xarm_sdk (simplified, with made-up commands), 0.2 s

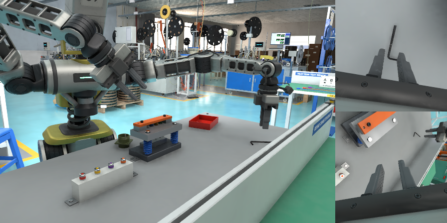R 431 32 1033, 0 71 -71, 0 71 71, 30. L 481 543 874, 0 0 -100, 80 -60 0, 26. Base. Camera 1050 -282 1143, -81 54 -24, 55 83 2
right.set_servo_cartesian([430.7, 32.2, 1032.9, 134.8, 0.0, 179.9])
right.set_gripper_position(230)
left.set_servo_cartesian([481.1, 542.8, 873.8, -179.8, 0.1, 53.2])
left.set_gripper_position(200)
base.move(0.0, 0.0, 0.0)

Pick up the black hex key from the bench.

right.set_servo_cartesian([430.7, 32.3, 1032.9, 134.9, 0.0, 179.9])
left.set_servo_cartesian([487.7, 551.8, 843.7, -180.0, -0.1, 54.0])
base.move(-0.2, 0.0, 0.0)
